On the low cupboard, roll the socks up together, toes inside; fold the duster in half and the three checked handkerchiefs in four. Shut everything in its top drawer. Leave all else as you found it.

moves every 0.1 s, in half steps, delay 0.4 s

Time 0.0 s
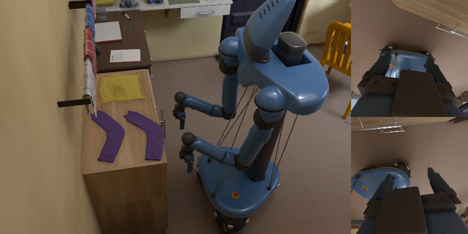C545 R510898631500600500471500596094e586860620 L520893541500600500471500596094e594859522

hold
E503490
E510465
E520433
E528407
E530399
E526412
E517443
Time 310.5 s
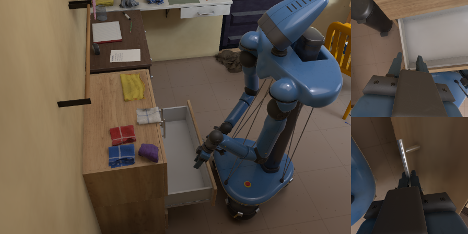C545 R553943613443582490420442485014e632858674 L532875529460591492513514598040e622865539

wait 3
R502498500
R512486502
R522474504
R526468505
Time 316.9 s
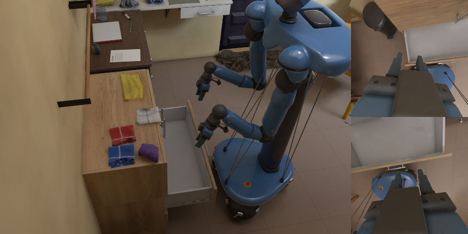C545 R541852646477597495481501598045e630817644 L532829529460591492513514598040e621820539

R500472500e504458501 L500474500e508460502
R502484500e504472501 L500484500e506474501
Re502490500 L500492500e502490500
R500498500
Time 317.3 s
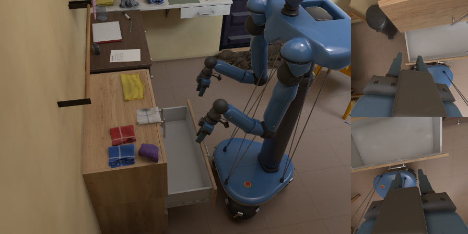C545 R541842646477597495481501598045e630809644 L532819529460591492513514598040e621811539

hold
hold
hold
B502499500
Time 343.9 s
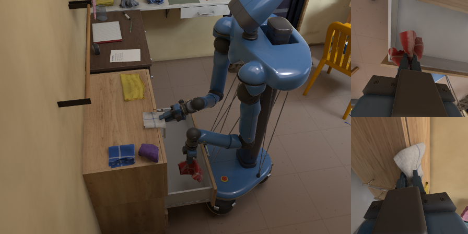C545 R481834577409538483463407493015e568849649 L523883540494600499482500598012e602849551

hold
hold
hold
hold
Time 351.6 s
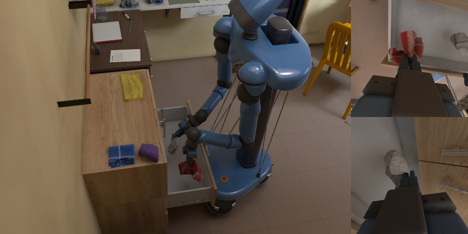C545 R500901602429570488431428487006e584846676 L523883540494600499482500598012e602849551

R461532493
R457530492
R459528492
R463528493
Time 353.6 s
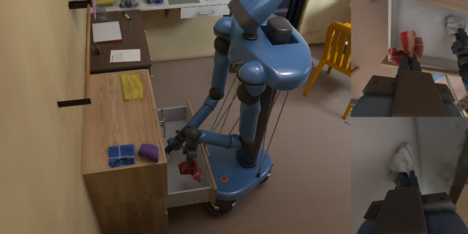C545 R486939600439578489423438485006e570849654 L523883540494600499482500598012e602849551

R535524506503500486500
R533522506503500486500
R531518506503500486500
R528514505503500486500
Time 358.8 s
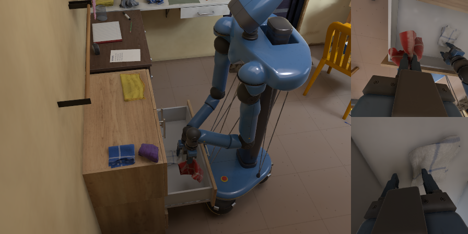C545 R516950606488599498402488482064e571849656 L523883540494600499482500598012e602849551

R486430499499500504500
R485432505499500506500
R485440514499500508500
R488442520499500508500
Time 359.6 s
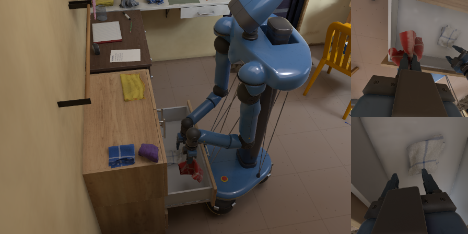C545 R515932608489599498402489482064e577849661 L523883540494600499482500598012e602849551

R485438536499500506500
R487438540499500506500
R486438542499500506500
R485438548501500506500
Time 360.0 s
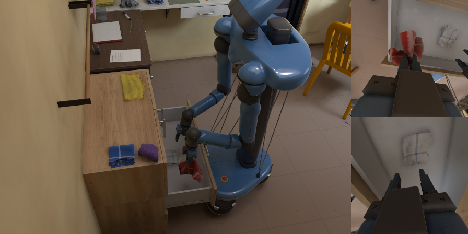C545 R513920613484599497403484482052e583848666 L523883540494600499482500598012e602849551

R485436550501500506500
R486434554499502506500
R484438552499502506500
R490464533501500504500
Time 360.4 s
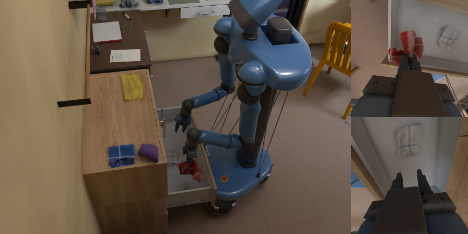C545 R509904622479598495404478482040e590847667 L523883540494600499482500598012e602849551

R498490512
hold
R500500500
hold
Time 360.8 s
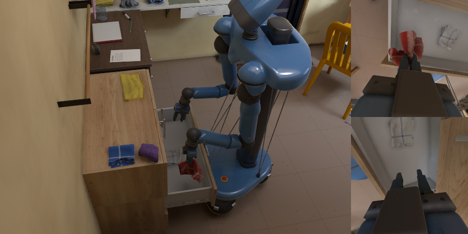C545 R506891632475597495405474483040e595846665 L523883540494600499482500598012e602849551

R500494498 L500496500
R500486500e500486500 L500486500e500486500
R498478500e502474500 L500476500e500474500
R500470500e502466500 L500470500e500466500
R500462500e502462500 L502462500e500462500
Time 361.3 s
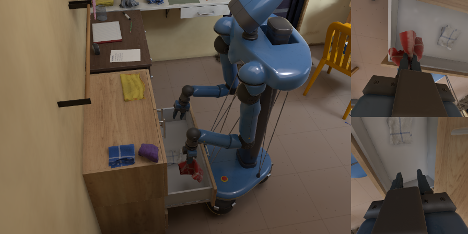C545 R506889635474596495405473483040e596846664 L523883540494600499482500598012e602849551

R500454500e500458500 L500454500e498460500
R500446500e498458500 L500448500e494460499
R500452500e500460500 L500452500e496460499
R500460500e502460500 L500458500e500460500
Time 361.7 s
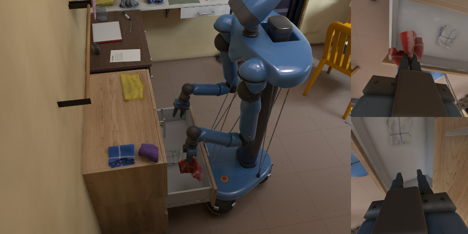C545 R506885635474596495405473483040e595841664 L523879540494600499482500598012e602844551

R500462500e502460500 L500462500e500460500
R500460500e502460500 L500460500e500460500
R500462500e502460500 L500462500e500460500
R500460500e502460500 L500460500e500460500
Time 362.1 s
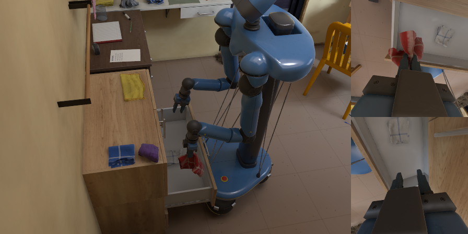C545 R506874635473596495405473483040e595832664 L523869540494600499482500598012e601835551

R500460500e502460500 L502460500e500460500
R500458500e500460500 L500458500e500460500
R500460500e502460500 L500460500e500460500
R500460500e502460500 L500460500e498460500
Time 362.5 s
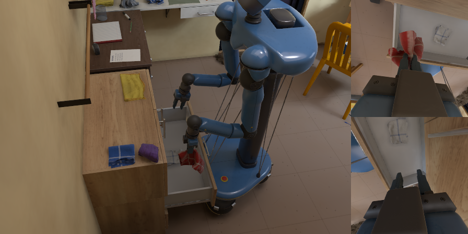C545 R506864635474596495405473483040e595823664 L523859540494600499482500598012e601826551

R500462500e502460500 L500462500e500460500
R500460500e502460500 L500458500e500460500
R500460500e502460500 L500460500e500460500
R500460500e502460500 L500462500e500460500
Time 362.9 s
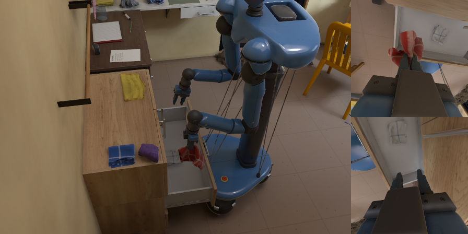C545 R506855635474596495405473483040e595814664 L523850540494600499482500598012e601817551

R500460500e502460500 L500462500e500460500
R500458500e500460500 L500458500e500460500
R500460500e502460500 L500458500e500460500
R500460500e502460500 L500458500e500460500
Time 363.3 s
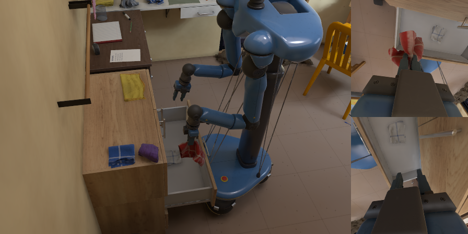C545 R506846635474596495405473483040e595805664 L523841540494600499482500598012e601808551

R500458500e502460500 L500458500e500460500
R500458500e502460500 L500460500e500460500
R500462500e502460500 L502462500e500460500
R500468500e502460500 L502466500e502460500
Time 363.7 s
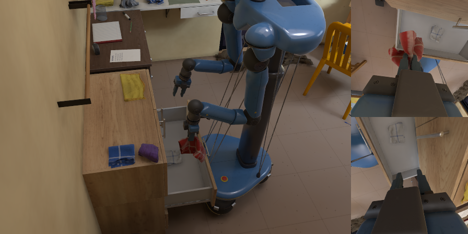C545 R506838635474596495405473483040e595796664 L523833540494600499482500598012e601799551

R500476500e504462501 L500474500e504462501
R500484500e504474501 L500486500e502476500
L500494500
hold
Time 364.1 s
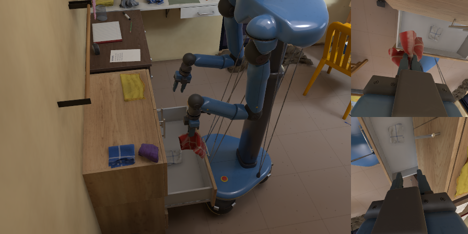C545 R506828635474596495405473483040e595787664 L523823540494600499482500598012e601790551

hold
hold
hold
L481482517499500506500
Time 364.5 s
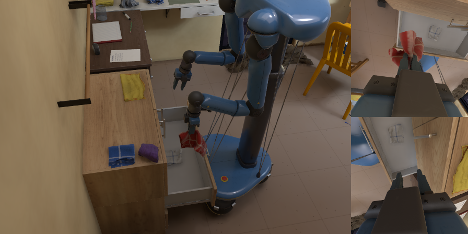C545 R506825635474596495405473483040e595782664 L523820540494600499482500598012e602785551

L462466532498500510500
L453458536498500512500
L451458534497500514500
L453458532497500514500
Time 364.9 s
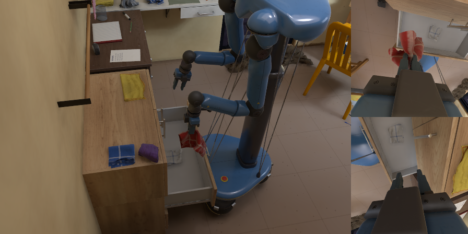C545 R506825635474596495405473483040e595782664 L523820540494600499482500598012e602785551

L454458530497500514500
L454456528497500514500
L455456526498500512500
L453454524499500514500
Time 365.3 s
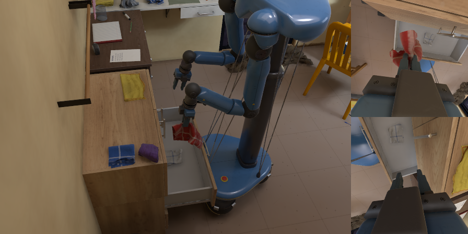C545 R506825635474596495405473483040e595782664 L514811547486599497482500598012e595785550

L451450524499500516500
L451448522499500518500
L452448520499500518500
L452450520499500516500
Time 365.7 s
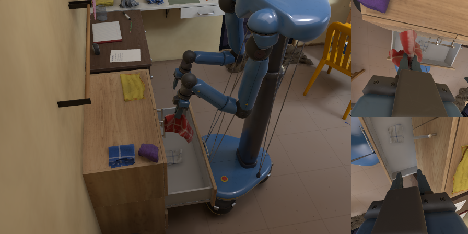C545 R506825635474596495405473483040e595782664 L505803553477597495482501598012e586785550

L452456520499500514500
L452462518498500510500
L452466518499500508500
L452470520501500506500
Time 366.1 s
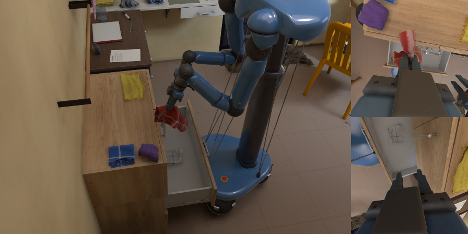C545 R506825635474596495405473483040e595782664 L492791558463593494482499598012e577784552

L454472518501500504500
L454474518
L454476518500500502500
L454478518500500500500
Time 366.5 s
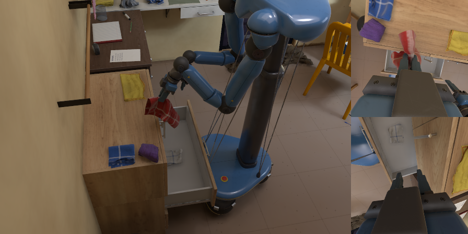C545 R506825635474596495405473483040e595782664 L482782563456590493482499598012e566782555

L454482516500500498500
L454486516501500496500
L457488514499500496500
L474492507
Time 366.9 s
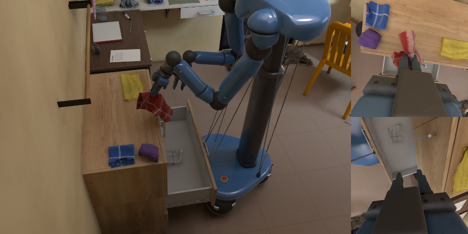C545 R506825635474596495405473483040e595782664 L471776567454589493482498598012e556778558

hold
hold
hold
hold
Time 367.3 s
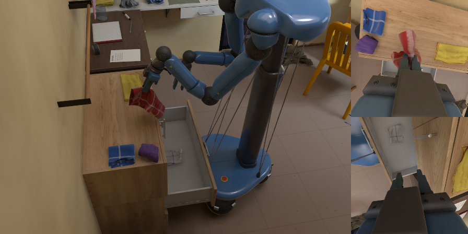C545 R506825635474596495405473483040e595782664 L461773570457590493482499598012e545773560

hold
hold
hold
hold
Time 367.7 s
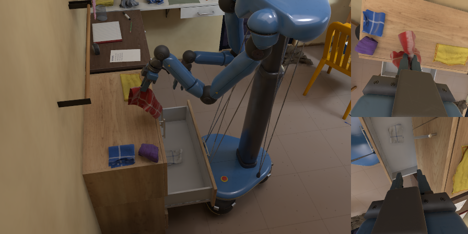C545 R506825635474596495405473483040e595782664 L460773570457590493482499598012e544772561

hold
hold
hold
hold
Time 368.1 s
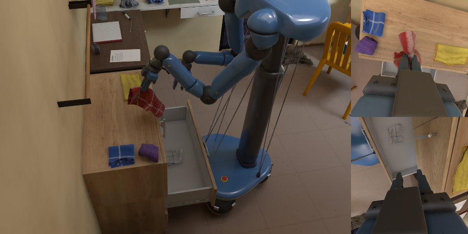C545 R506825635474596495405473483040e595782664 L460773570457590493482499598012e544772561

hold
hold
hold
hold
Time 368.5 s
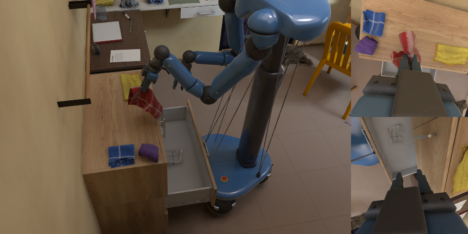C545 R506825635474596495405473483040e595782664 L460773570457590493482499598012e544772561

hold
hold
hold
hold
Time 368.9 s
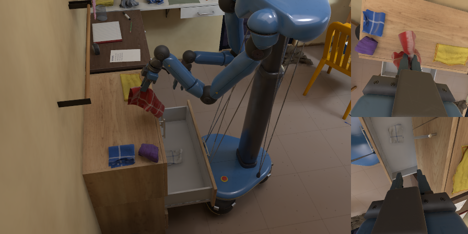C545 R506825635474596495405473483040e595782664 L460773570457590493482499598012e544772561

hold
hold
hold
hold
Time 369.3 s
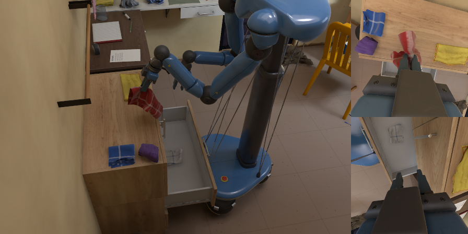C545 R506825635474596495405473483040e595782664 L460773570457590493482499598012e544772561

hold
hold
L498502502500500498500
L486518499
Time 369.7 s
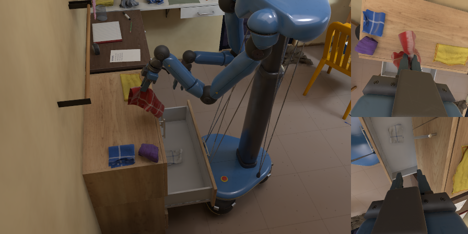C545 R506825635474596495405473483040e595782664 L460773570457590493482499598012e544772561

L474534497500500498500
L470540497500500498500
L468540498500500498500
L468542498498500498500
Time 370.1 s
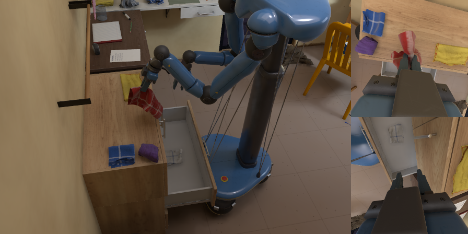C545 R506825635474596495405473483040e595782664 L460773571457590493482499598012e544772561

L468544498
L468546496
L466546496
L466548498
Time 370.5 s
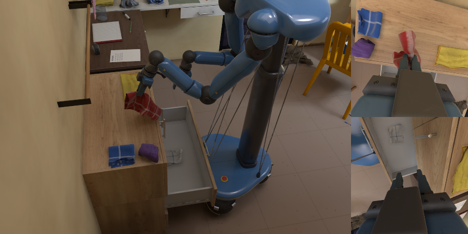C545 R506825635474596495405473483040e595782664 L455780570459591493481499598012e543772560

L466550498
L464552497499502504500
L464552497
L466550498
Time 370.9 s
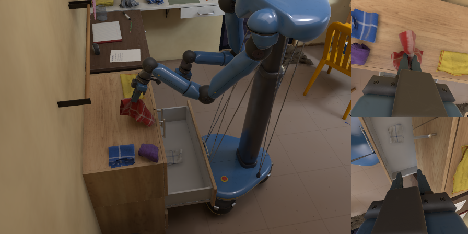C545 R506825635474596495405473483040e595782664 L446792569460591492481500598012e541770560

L466548496501500504500
L467544494
L469544494499500504500
L469542494
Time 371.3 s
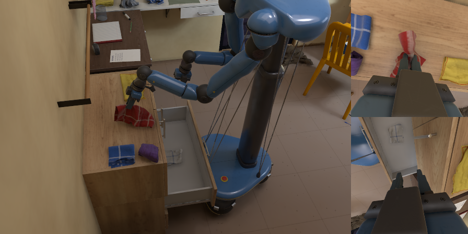C545 R506825635474596495405473483040e595782664 L438804569459591492482500598012e539769559

L469540494499500504500
L470536495
L474534495499500504500
L478530496499500504500
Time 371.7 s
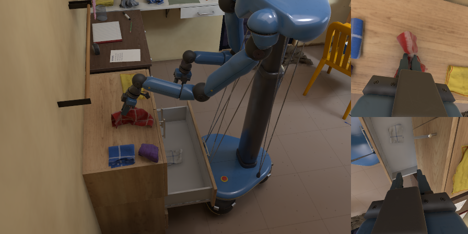C545 R506825635474596495405473483040e595782664 L431814568457590492482500598012e535766559

L480526496499500504500
L482522497499500506500
L484518497
L492512499500500502500
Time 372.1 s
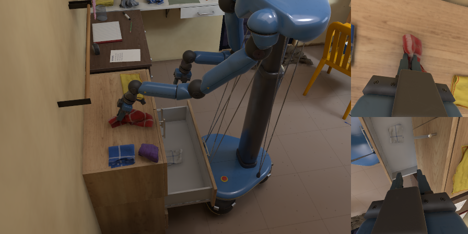C545 R506825635474596495405473483040e595782664 L425822567455589492482500598012e529761559

hold
hold
hold
hold
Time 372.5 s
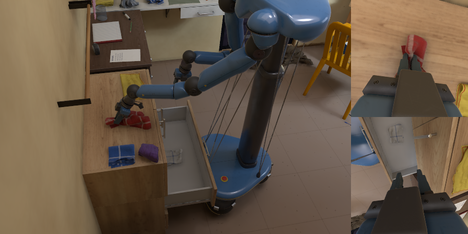C545 R506825635474596495405473483040e595782664 L420829566452587491482500598012e525757560

hold
L502500500
hold
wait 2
L500498500500500500518
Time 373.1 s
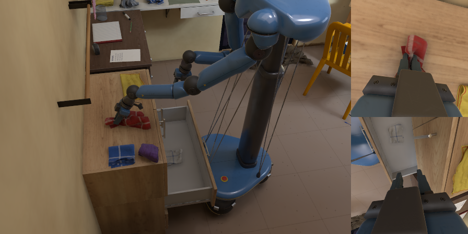C545 R506825635474596495405473483040e595782664 L420829566451587491482500598012e524756560

hold
hold
hold
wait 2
L500500500500500500520
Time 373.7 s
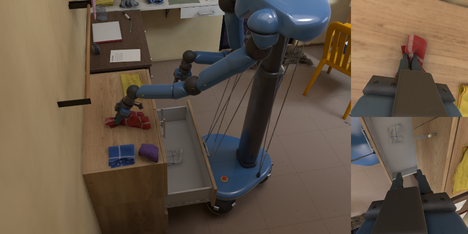C545 R506825635474596495405473483040e595782664 L420829566452587491482500598012e524756560

hold
hold
hold
L500498500
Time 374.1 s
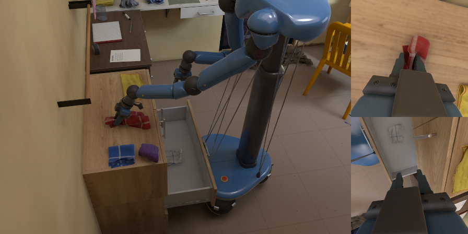C545 R506825635474596495405473483040e595782664 L420829566452587491482500598030e524756560

L500494500
L502484498
L504470499501500496500
L505462497501500494500
L503460494501500494500
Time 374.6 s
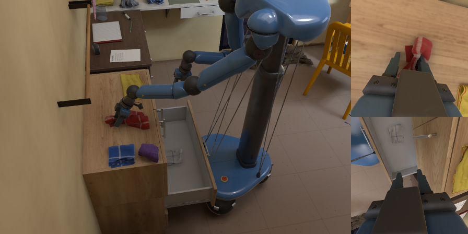C545 R506825635474596495405473483040e595782664 L420829566452587491482500598050e524756560

L505466493503496492490
L508468491505490493500
L512468488507484493500
L517470483510478492500
